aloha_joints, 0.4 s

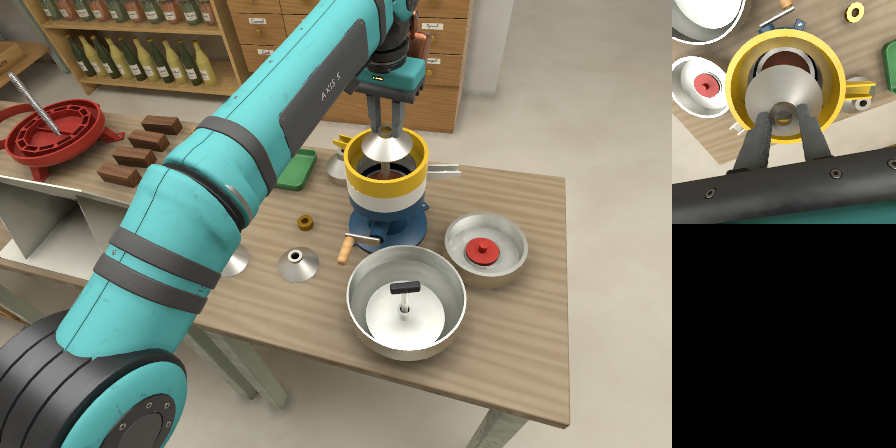R joints 19 23 62 0 94 0, 836 -273 270, 0 0 -100, 32 95 0, 28. Camera 274 -343 721, 60 20 -78, 18 -98 -12
[0.340, 0.405, 1.083, 0.002, 1.649, -0.008, 0.26]

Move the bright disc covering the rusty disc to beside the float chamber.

[0.422, 0.543, 0.825, 0.003, 1.771, -0.099, 0.00]
